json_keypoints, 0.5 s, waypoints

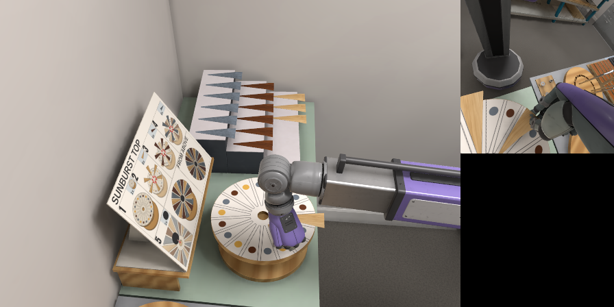R 613 -19 204, 18 -39 -90, -53 74 -42, 0, tips 15 43 121, 24 54 121, 6 53 123, -8 28 64, -17 31 56. Base. Camera 633 624 1109, 12 -71 -69, -99 -13 -4
{"arm": {"points": [592.0, 27.8, 312.5, 618.5, -26.2, 208.2, 608.0, -11.4, 199.8], "thumb": [15.3, 42.6, 121.1], "index": [23.6, 54.3, 121.0], "middle": [5.8, 52.8, 122.5], "ring": [-8.2, 28.4, 64.3], "little": [-17.2, 31.1, 56.2]}, "base": [0.0, 0.0, 0.000]}

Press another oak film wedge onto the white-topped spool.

{"arm": {"points": [584.2, 40.7, 276.6, 610.8, -13.2, 172.3, 600.1, 1.8, 163.7], "thumb": [15.3, 53.6, 117.1], "index": [21.7, 47.4, 119.0], "middle": [5.6, 45.7, 119.4], "ring": [-8.3, 28.4, 63.6], "little": [-16.4, 30.4, 57.4]}, "base": [0.4, -0.6, 0.000]}
